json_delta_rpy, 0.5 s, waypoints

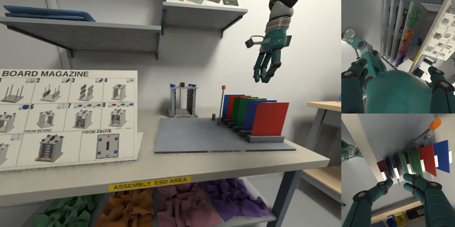R 232 -624 240, 3 -1 -100, 53 -85 2, 22, tips 0 -20 146, 12 19 147, -12 19 146. L 94 363 85, 40 -71 -58, 61 -27 75, 126, tips 0 75 145, 12 -74 147, -12 -74 147. Base. Head -46 16. Camera 173 -67 230, 67 -69 -28, -72 -70 0

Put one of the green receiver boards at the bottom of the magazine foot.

{"right": {"position": {"x": 25.3, "y": -31.6, "z": -23.9}, "rotation": {"roll": 1.9, "pitch": 2.4, "yaw": 13.2}, "thumb": {"thumb_x": 0.0, "thumb_y": -0.1, "thumb_z": 0.1}, "index": {"index_x": 0.0, "index_y": -0.3, "index_z": 0.5}, "middle": {"middle_x": 0.0, "middle_y": -0.3, "middle_z": 0.8}}, "left": {"position": {"x": 0.0, "y": -0.1, "z": -0.2}}, "base": {"forward": 0.0, "left": 0.2, "turn_left": 0.0}, "head": {"pan": 0.2, "tilt": -0.1}}
